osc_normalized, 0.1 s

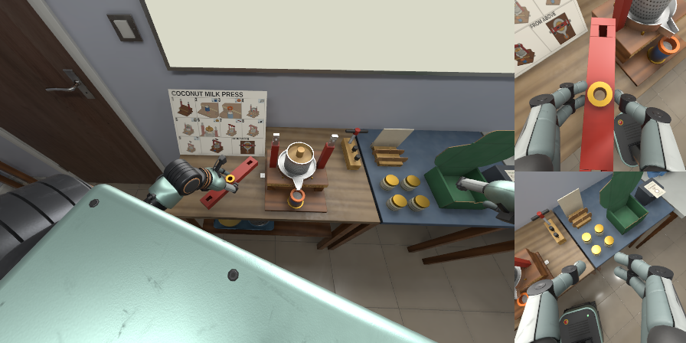R 501 -359 382, 58 -14 -80, -21 -98 2, 41, tips 0 -30 146, 12 28 147, -12 28 146. L 388 258 176, 53 -17 -83, -31 -95 -1, 34, tips 0 25 145, 12 -26 147, -12 -26 146. Base. Camera 115 29 798, 48 21 -85, 41 -91 0

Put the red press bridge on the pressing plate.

[0.000, 0.000, 0.000, 0.000, 0.000, 0.000, 0.34, 0.000, 0.000, 0.000, 0.000, 0.000, 0.000, 0.000, 0.000, 0.000, 0.043, -0.102, 0.085, -0.004, 0.001, -0.103, 0.70, 0.000, 0.000, 0.000, 0.000, 0.000, 0.000, 0.000, 0.000, 0.000, 0.000, 0.000, 0.000]
